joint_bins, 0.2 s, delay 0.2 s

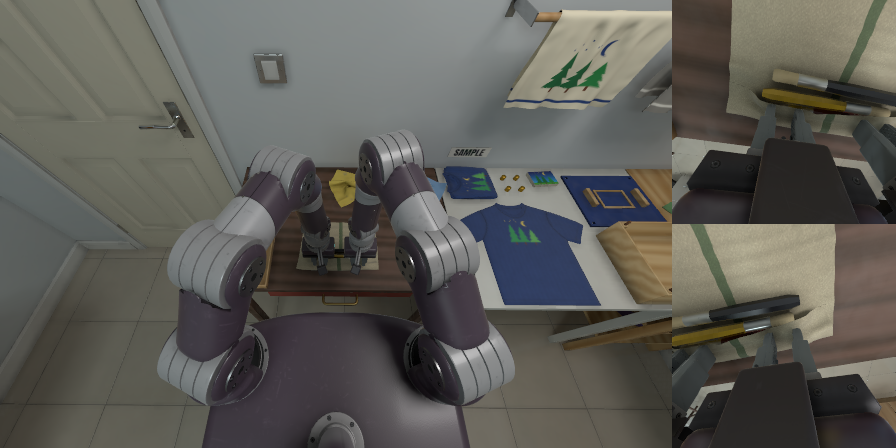R joints -20 55 9 112 -12 4 34, 382 -73 811, 0 -1 -100, -2 -100 1, 24. L joints -23 39 40 91 -3 9 25, 383 53 811, 2 0 -100, -1 -100 0, 24. Torso joints 754. Base. Head 0 57. Camera 12 0 1616, 54 0 -84, 0 -100 0

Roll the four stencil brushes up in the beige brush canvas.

128 129 127 128 130 127 126 65 128 128 128 128 128 128 128 65 128 128 128 128 128 128
